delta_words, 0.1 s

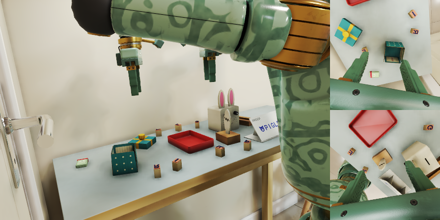R 153 77 838, 0 100 0, -2 0 100, 75. L -95 82 708, 1 100 -1, -1 -1 -100, 61. Base. Camera 313, -2 21 98, 100 9 0

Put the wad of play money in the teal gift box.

R right 0 L right 0 tipaway 0 B498490440
